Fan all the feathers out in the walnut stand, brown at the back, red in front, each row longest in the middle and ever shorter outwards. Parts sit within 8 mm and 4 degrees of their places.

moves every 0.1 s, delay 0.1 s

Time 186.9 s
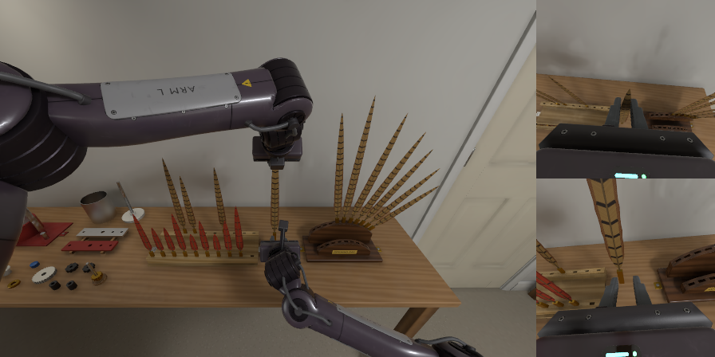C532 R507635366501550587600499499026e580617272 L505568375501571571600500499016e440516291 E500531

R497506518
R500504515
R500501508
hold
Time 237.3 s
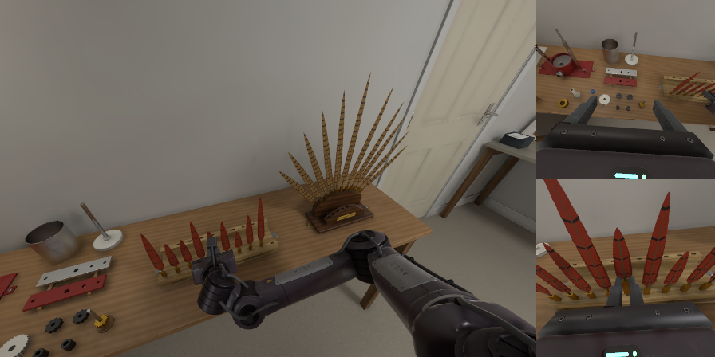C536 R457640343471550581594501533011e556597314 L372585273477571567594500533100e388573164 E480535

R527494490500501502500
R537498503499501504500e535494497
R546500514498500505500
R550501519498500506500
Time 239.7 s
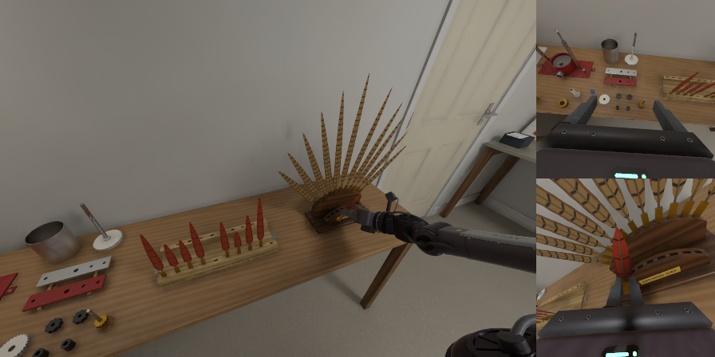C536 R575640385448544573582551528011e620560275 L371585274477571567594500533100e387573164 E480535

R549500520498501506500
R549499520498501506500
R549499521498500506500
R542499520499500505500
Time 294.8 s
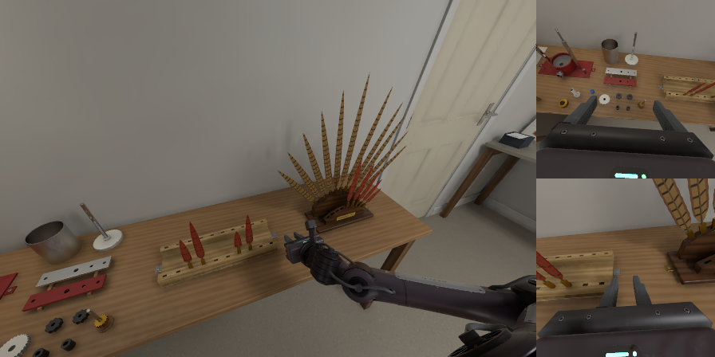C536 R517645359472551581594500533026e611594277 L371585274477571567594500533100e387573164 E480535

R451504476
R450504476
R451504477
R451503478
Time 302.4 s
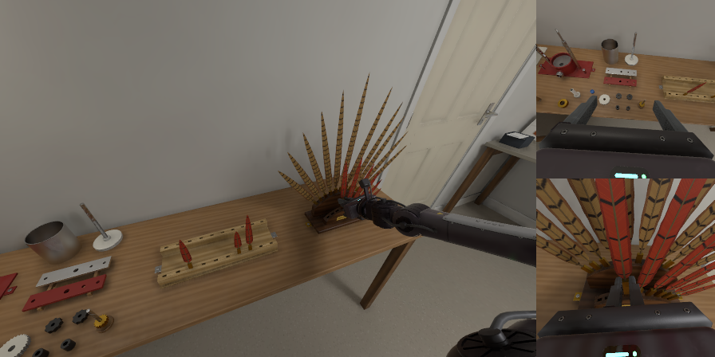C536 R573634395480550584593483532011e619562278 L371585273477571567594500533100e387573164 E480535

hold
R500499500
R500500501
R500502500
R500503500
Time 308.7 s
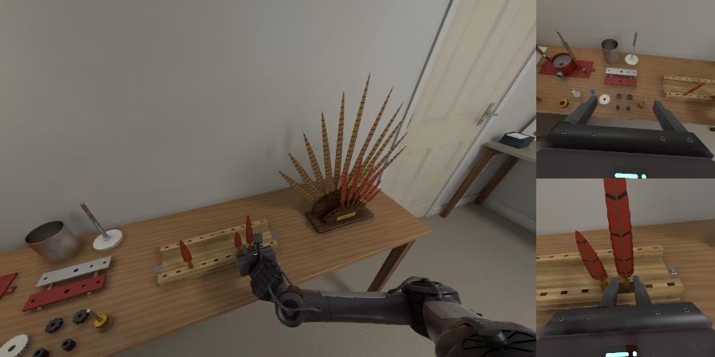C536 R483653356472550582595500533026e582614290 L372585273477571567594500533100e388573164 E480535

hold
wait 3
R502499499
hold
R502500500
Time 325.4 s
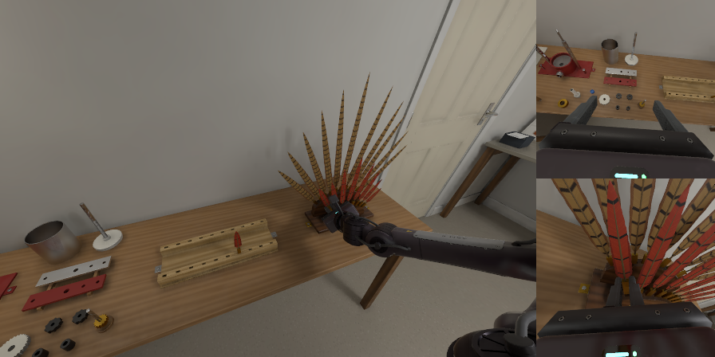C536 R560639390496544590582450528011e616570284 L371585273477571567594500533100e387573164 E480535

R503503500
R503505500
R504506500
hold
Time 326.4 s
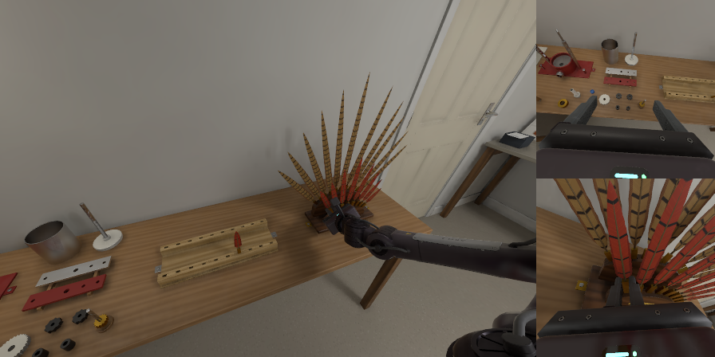C536 R562642391496544590582450528011e616571284 L371585273477571567594500533100e387573164 E480535

R505508500
R504508500
R503506500
R501503499500500500510
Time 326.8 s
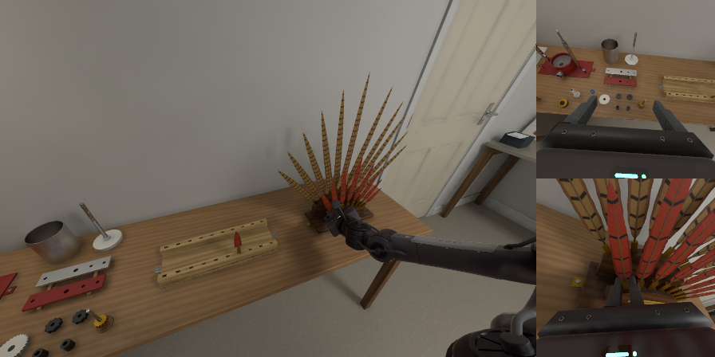C536 R564646391496544590582450528011e615572284 L371585273477571567594500533100e387573164 E480535

R500501499500500500504
hold
hold
hold
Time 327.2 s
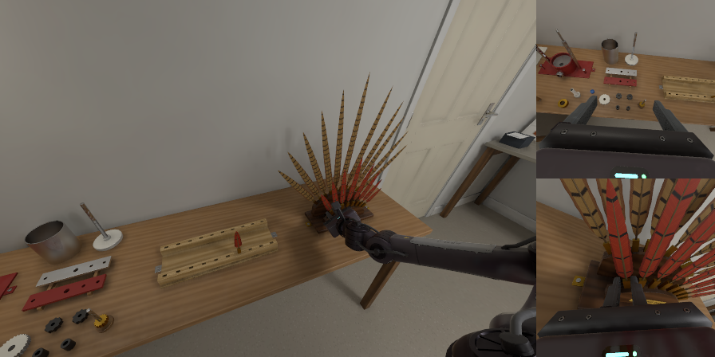C536 R564646391496544590582450528015e615573285 L371585273477571567594500533100e387573164 E480535

R501499499
R501499497
R502497491
R503496484
R499495475499500501500
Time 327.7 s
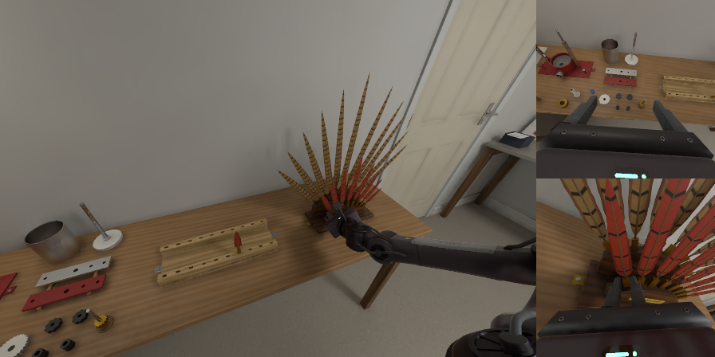C536 R564646389496544590582450528015e616571283 L371585273477571567594500533100e387573164 E480535

R492495470499500503511
R476497471499500506500
R461501474497500508500
R453503476497500509500
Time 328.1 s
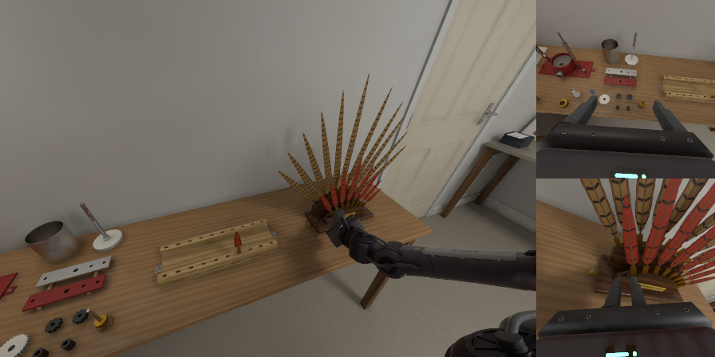C536 R559645379494545589584454529015e617568281 L371584273477571567594500533100e387573165 E480535

R451503475497500510500
R451503474497500510500
R451502475497500510500
R451503475497500510500e484523514
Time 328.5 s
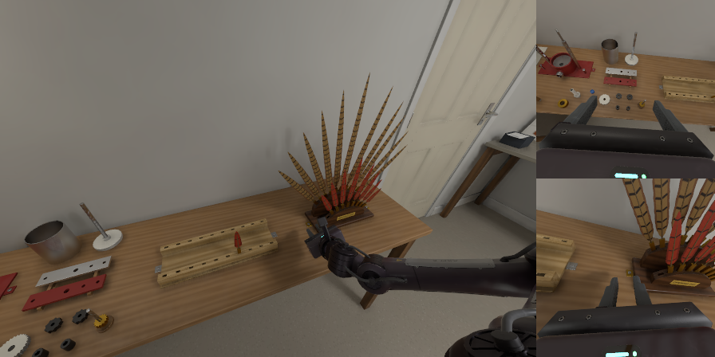C536 R538646368487548587590468531026e614576284 L371585274477571567594500533100e387573164 E480535

R452503475497499510500
R451502475497499510500
R451503474496500510500
R451502475497500510500
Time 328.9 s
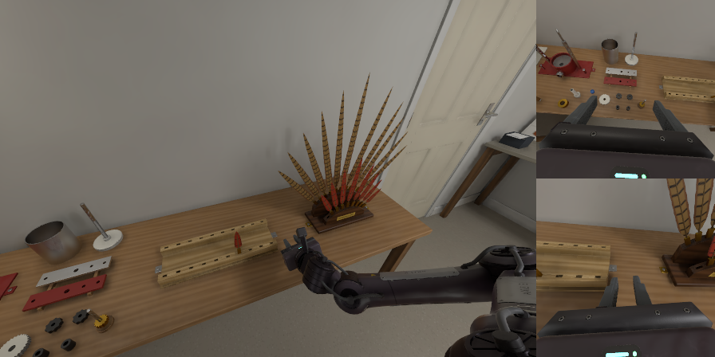C536 R517648358479549584593484532026e606588290 L371585273477571567594500533100e387573164 E480535

R451502476497500509500
R451503478498500507500
R451503482499500505500
R454503488
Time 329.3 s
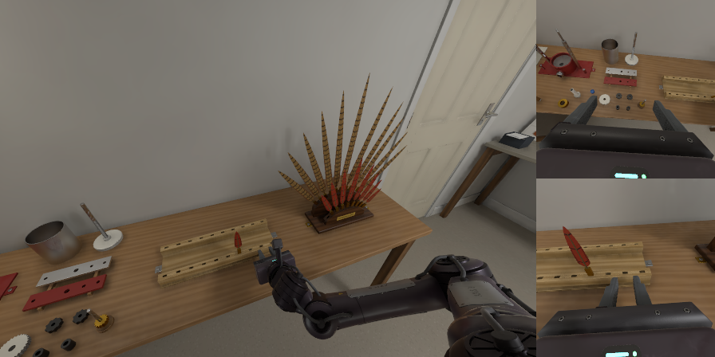C536 R495649348473550582594498533026e592602295 L371585273477571567594500533100e387573164 E480535

R460503495
R472504506
R484504516
R492505519
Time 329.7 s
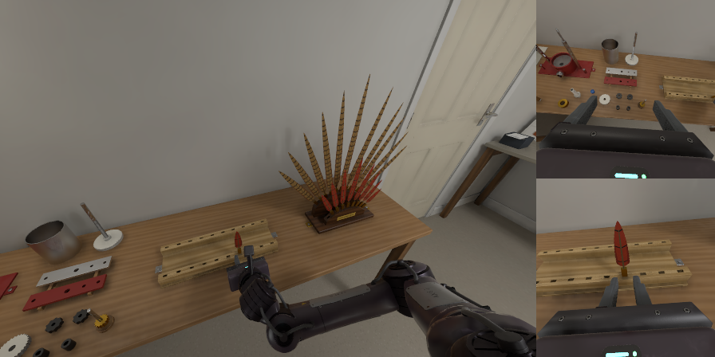C536 R477651346472550582595499533026e575611299 L372585273477571567594500533100e388573164 E480535

R496504516
R498501508
R500500502
hold
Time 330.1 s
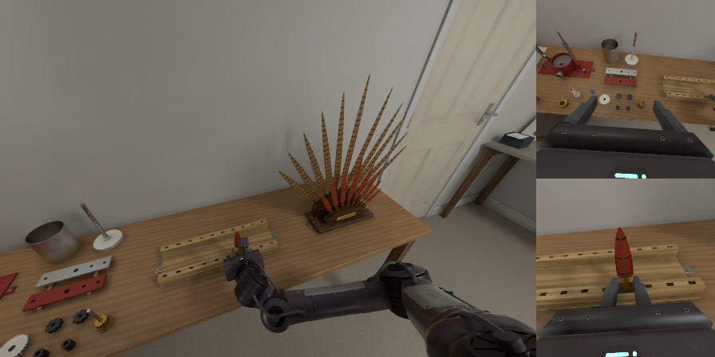C536 R474653353472550582595500533026e574612298 L372585273477571567594500533100e388573164 E480535

hold
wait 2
R502499499
hold
hold
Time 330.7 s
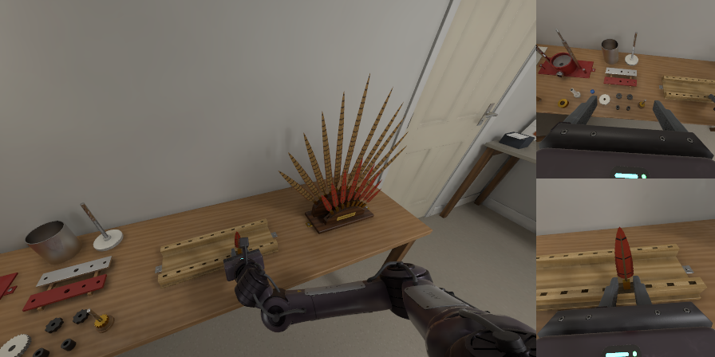C536 R474653353472550582594500533026e574612298 L372585273477571567594500533100e388573164 E480535

hold
R501499499500500500481
hold
hold
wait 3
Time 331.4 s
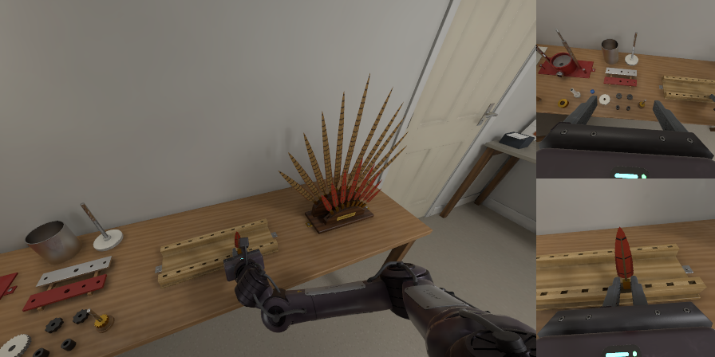C536 R474653353472550582595499533011e574611298 L372585273477571567594500533100e388573164 E480535

hold
hold
R500496499
R500488499500500501504
R501478499
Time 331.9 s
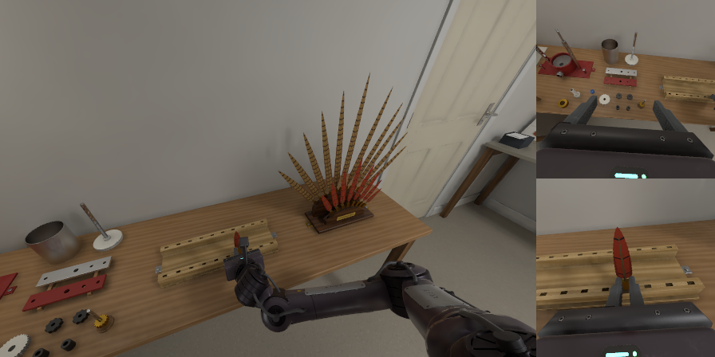C536 R474652353472550582595499532011e574611298 L371585273477571567594500533100e388573164 E480535

R501471498
R504471491
R509478480500500500500
R517487480501500498500
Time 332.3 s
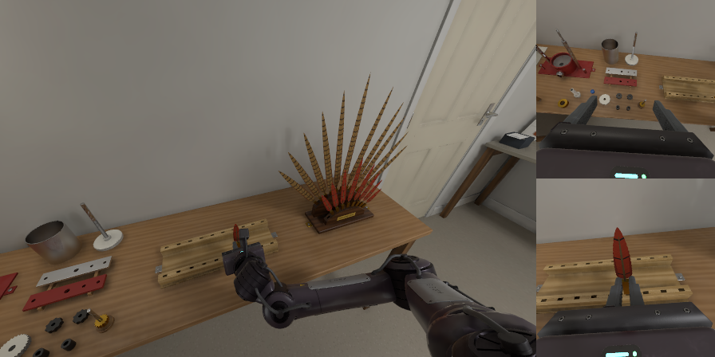C536 R475641350471550582594500533011e576608301 L372585273477571567594500533100e388573164 E480535

R525494489501500496500
R534499503502500493500
R544501516504501490500
R549501522505501488500
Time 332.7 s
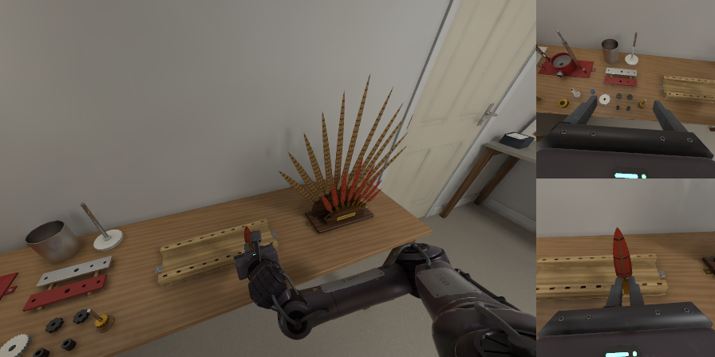C536 R490639349477550584594489532011e585600303 L372585273477571567594500533100e388573164 E480535

R550500524504500488500
R550500524504500488500
R550501523504500488500
R550501523504500488500
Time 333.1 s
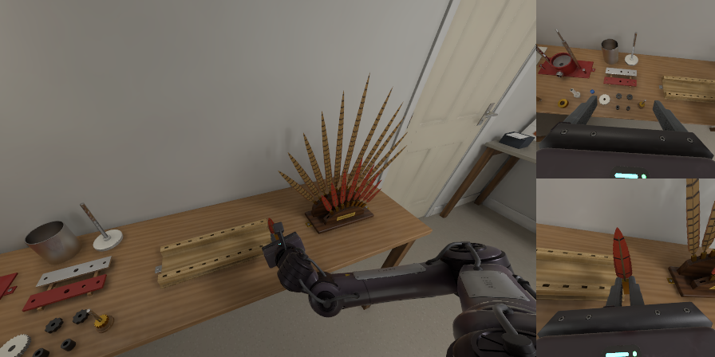C536 R509639358485548586591472531011e598593297 L371585273477571567594500533100e387573164 E480535

R550501524504500487500
R549501524504500487500
R549500524505500488500
R549500523505500488500
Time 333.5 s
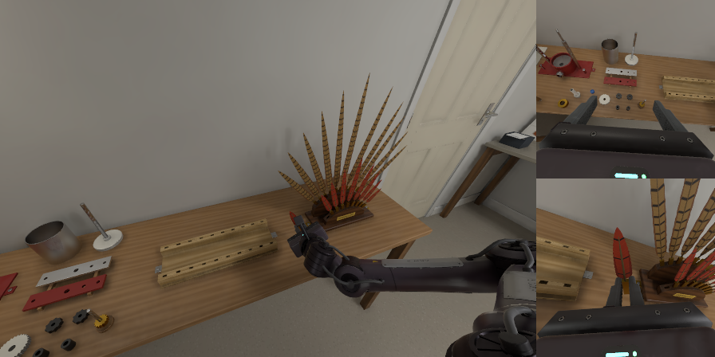C536 R530640369494545589584453529011e609582290 L371585273477571567594500533100e387573164 E480535

R550500523504501488500
R543500523503501489500
R531500524503500492500
R518502523502500495500
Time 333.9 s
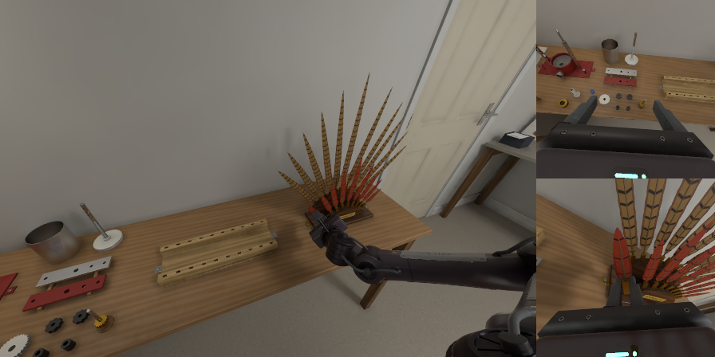C536 R550640379502540591574438526011e614575286 L371585273477571567594500533100e387573164 E480535

R507505521
R502506516
R503506509
R504505503
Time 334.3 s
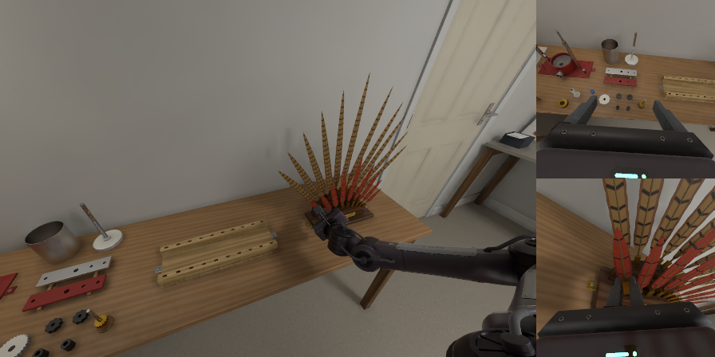C536 R554643388503539592572436525011e612577287 L371585273477571567594500533100e387573164 E480535

R502502500
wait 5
R500499499
hold
hold
R500500499
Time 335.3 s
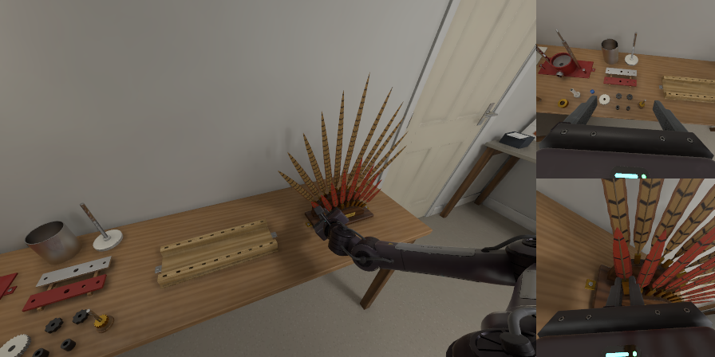C536 R554644388503539592573436525011e612577288 L371585273477571567594500533100e387573164 E480535

R501502498
R503503499
R504503500
R504504500
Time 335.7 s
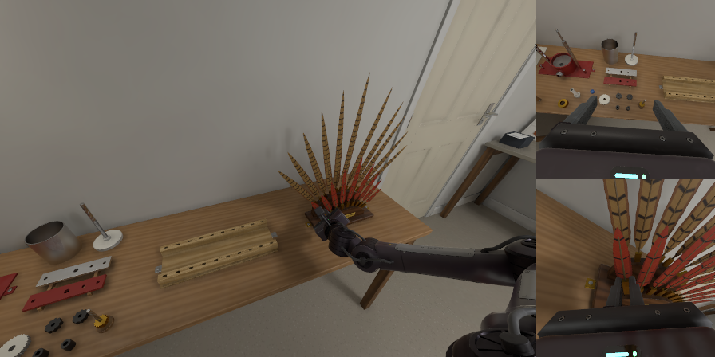C536 R555645388503539592573436525011e612578288 L371585273477571567594500533100e387573164 E480535

R504505500
R503503500
hold
hold
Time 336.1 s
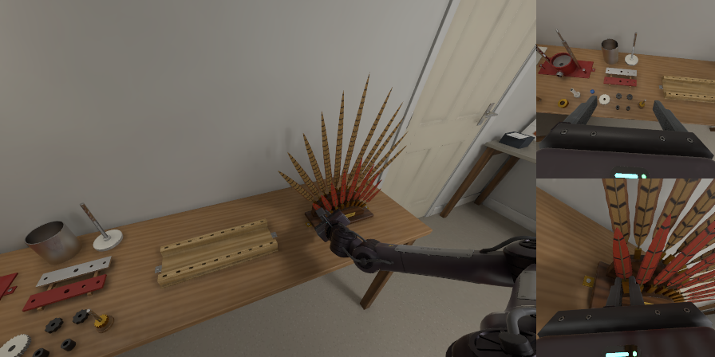C536 R556646389503539592572436525011e612578288 L371585273477571567594500533100e387573164 E480535

hold
R503503500
R505506501
R506508501
R506508500
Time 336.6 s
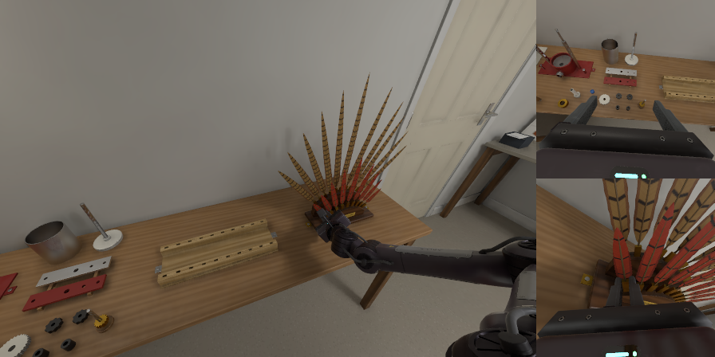C536 R558648389503539592573436525011e612578288 L371585273477571567594500533100e387573164 E480535

R504506500
R501503499500500500510
R500502499500500500504
hold
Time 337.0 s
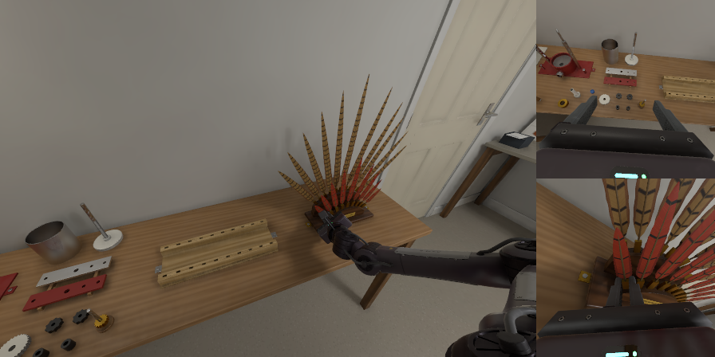C536 R559650390503538592572436524011e611579288 L371585274477571567594500533100e387573164 E480535

hold
hold
hold
R500499498
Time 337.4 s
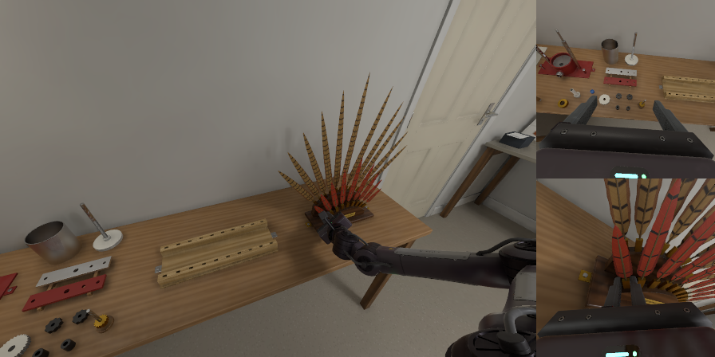C536 R559650390503539592573436525015e611580288 L371585273477571567594500533100e387573164 E480535

R502498492
R503496484
R504493476500500502500
R506489471500500504511
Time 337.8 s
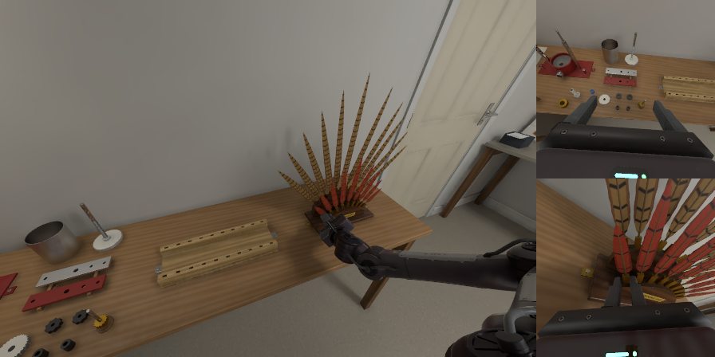C536 R560649385503539592573436525015e612578286 L371585273477571567594500533100e387573164 E480535

R506485474499499508500
R504482478498499513500
R503478480498499516500
R503477480498498517540
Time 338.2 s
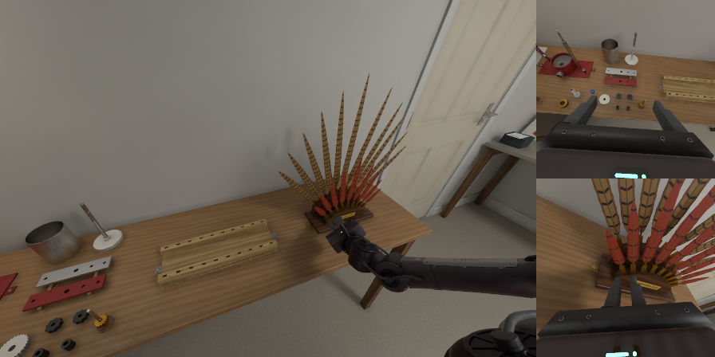C536 R561643374496541591581448527017e618569280 L371585273477571567594500533100e387573164 E480535

R503477479498498517540
R503477477497499517540
R503478477497499517540
R503478477498498517532e503474476
